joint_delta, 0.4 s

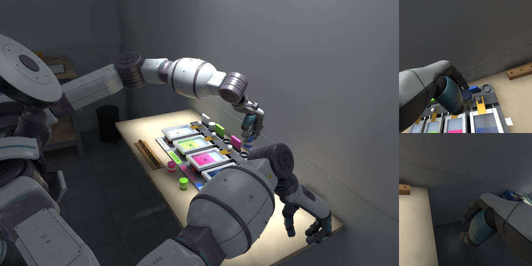R joints 143 79 -98 100 62 -84 64, 724 -615 1036, 0 0 -100, 72 -70 0, 26, tips 21 35 153, 34 81 154, 9 81 154. L joints 144 0 -102 64 78 -81 78, 890 -190 1085, -2 0 -100, -97 -23 2, 29, tips 22 -32 153, 30 -81 155, 5 -81 155. Torso joints 335. Base. Camera 189 -933 1616, 47 75 -46, 86 -51 4

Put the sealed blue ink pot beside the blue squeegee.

R502500501501501498500501t500500500i500500500m500500500 L398406568302391523414486t501487497i500509498m500505499 T499 B500500500
